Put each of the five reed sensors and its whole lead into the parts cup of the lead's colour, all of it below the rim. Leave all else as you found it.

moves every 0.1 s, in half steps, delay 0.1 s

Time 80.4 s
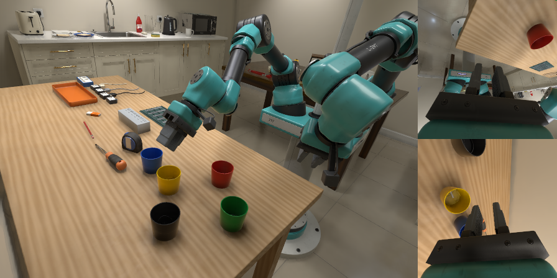C529 R477579384450571450449430450023 L568572372500588547408482534024

hold
hold
hold
hold
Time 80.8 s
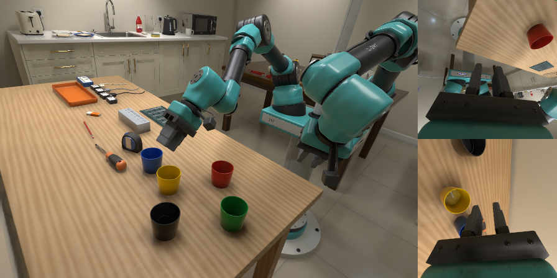C529 R477579384450571450449430450023 L568572372500588547408482534024

hold
hold
hold
hold
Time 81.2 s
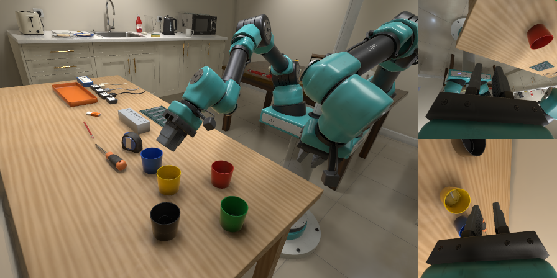C529 R477579384450571450449430450023 L568572372500588547408482534024

hold
hold
hold
hold
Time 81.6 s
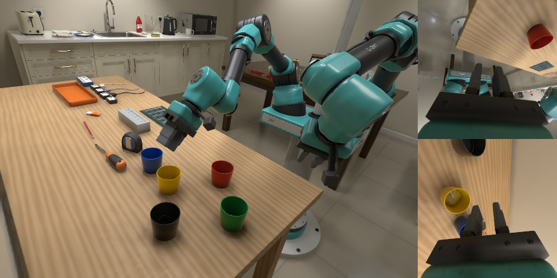C529 R477579384450571450449430450023 L568572372500588547408482534024

hold
hold
hold
hold
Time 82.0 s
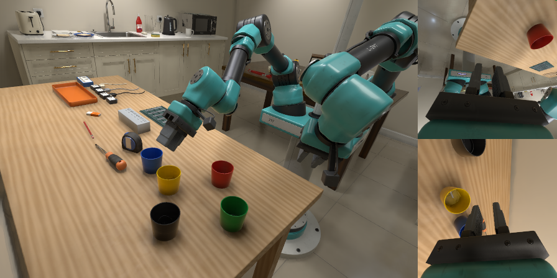C529 R477579384450571450449430450023 L568572372500588547408482534024

hold
hold
hold
hold
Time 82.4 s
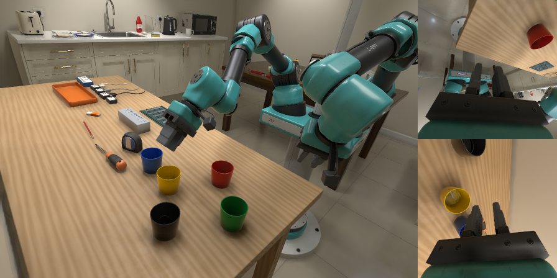C529 R477579384450571450449430450023 L568572372500588547408482534024

done
